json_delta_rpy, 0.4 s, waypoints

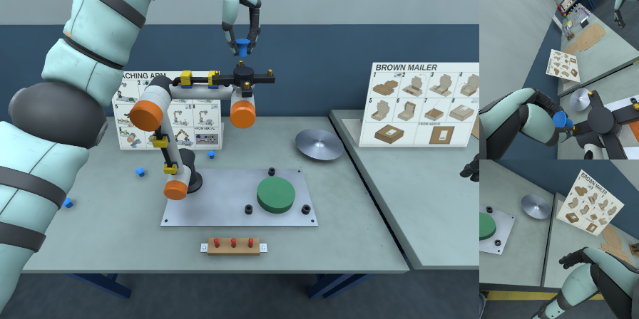R 337 -348 327, -28 19 -94, 77 -53 -34, 81, tips 13 -10 103, 18 89 104, 3 90 105. L 581 -6 434, 3 -2 -100, -50 86 -3, 10, tips 13 -26 104, 18 -50 105, 4 -47 105. Base. Head 0 36. Camera 172 -1 554, 69 0 -72, 0 -100 0

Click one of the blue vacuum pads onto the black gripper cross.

{"right": {"position": {"x": -0.1, "y": -0.4, "z": -0.1}, "thumb": {"thumb_x": -0.1, "thumb_y": 0.1, "thumb_z": 0.0}, "index": {"index_x": 0.0, "index_y": -0.1, "index_z": 0.0}}, "left": {"position": {"x": -1.0, "y": 0.5, "z": -4.1}, "rotation": {"roll": -0.3, "pitch": 0.1, "yaw": 0.2}, "grip": 0.00, "thumb": {"thumb_x": 1.6, "thumb_y": -10.8, "thumb_z": -2.9}, "index": {"index_x": -0.6, "index_y": 8.9, "index_z": -2.9}, "middle": {"middle_x": 0.2, "middle_y": 2.4, "middle_z": -1.0}}}
